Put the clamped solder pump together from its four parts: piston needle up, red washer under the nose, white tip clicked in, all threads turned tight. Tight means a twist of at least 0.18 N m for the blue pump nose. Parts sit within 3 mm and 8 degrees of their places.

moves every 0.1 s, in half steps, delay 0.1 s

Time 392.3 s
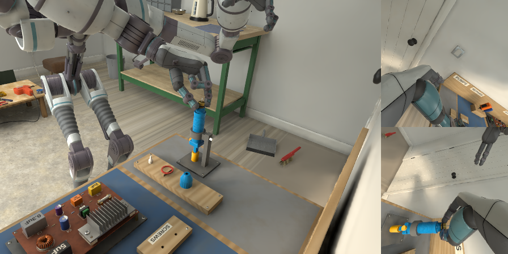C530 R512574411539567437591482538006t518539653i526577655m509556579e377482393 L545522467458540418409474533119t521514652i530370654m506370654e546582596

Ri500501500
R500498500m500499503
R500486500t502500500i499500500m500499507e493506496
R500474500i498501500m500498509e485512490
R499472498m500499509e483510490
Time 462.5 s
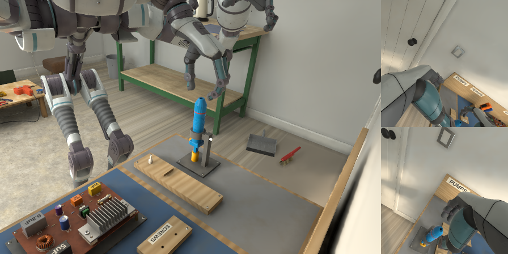C530 R513563410500600500577500436053t519521653i534595654m509595654e384507384 L545522467458540418409474533119t521514652i530370654m506370654e546581596

hold
hold
Ri500502501
Rt500494501i498509502m499488494
Rt500482502i494521502m498473479
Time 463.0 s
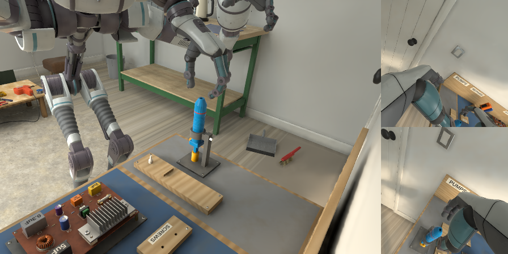C530 R513562410500600500577500436057t521519653i533597655m509596654e384506384 L545522467458540419409474533119t521514652i530370654m506370654e546581596

Rt501473500i494528499m499462456
Rt501474497i493523496m500470451
Ri493513496m501486462
Rm501498483
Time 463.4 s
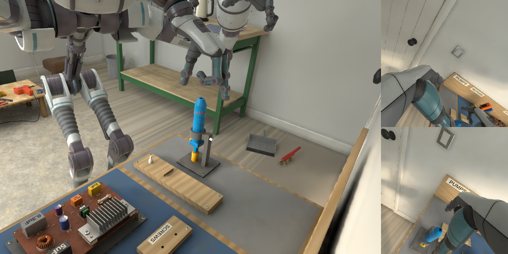C530 R513562410500600500577500436079t522491653i526626654m508555606e384506384 L545522467458540418409474533119t521514652i530370654m506370654e546581596

Rm501500492
Ri499503499
Rt500502501i500499500
R487500499498494499500t500510501i500496501e480498495
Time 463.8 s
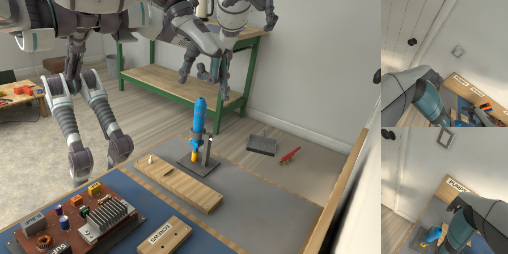C530 R513562410500600500577500436084t522487652i522628653m509555593e384506384 L545522467458540418409474533119t521514652i530370654m506370654e546581596

R466500497494484493500t500513501i500492501e449504487
R442500493490470486500t500514501i500490501e409516477
R424502487487460483500t500511500i500489500
R412506489482452480500t500511500i500490500
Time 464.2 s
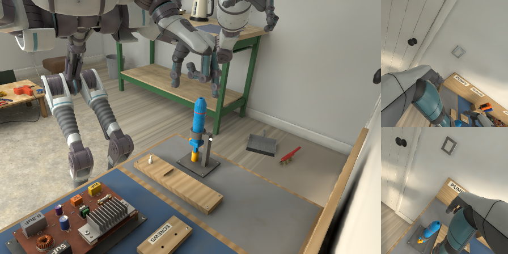C530 R506562409507600495585492449065t522501653i522618655m509554593e375508381 L545522468458540418409474533119t521514652i530370654m506370654e546582596

R406516490480446481500t500511500i500490500
R408526490476444482500t500512500i500490500e347558492
R412536489472446483500t500511500i500489500e352554503
R421554492471446483500t500510500i500489500e370560510
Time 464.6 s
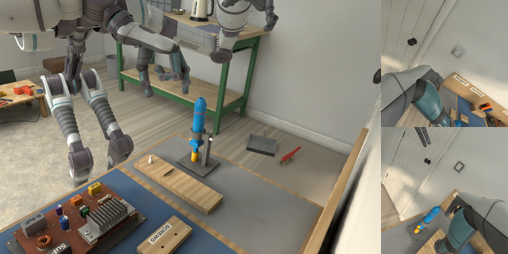C530 R488566407524596484595474486045t522514653i522605655m509554593e345518377 L545522467458540418409474533119t521514652i530370654m506370654e545582596

R434570493469448486500t500509500i500489500e390560513
R453582494466450489500t500509500i500489500e421550513
R470590498464450489500t500509500i501489500e447536510
R485592498462452492500t500503499i500495499e472528505
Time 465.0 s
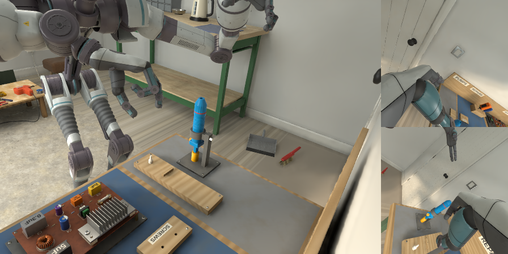C530 R476580405542587474590466529027t522525653i522591655m509554593e322529380 L545522467458540418409474533119t521514652i530370654m506370654e545581596

R491588498462456492500t501519496i502480496m500500497e492516502
R497582497465464493500t500499500i500499500m499500500e506506498
R500570494468470496500t500497501m500500501e515496496
R506556492472474497500t501511498i502490498m500500499
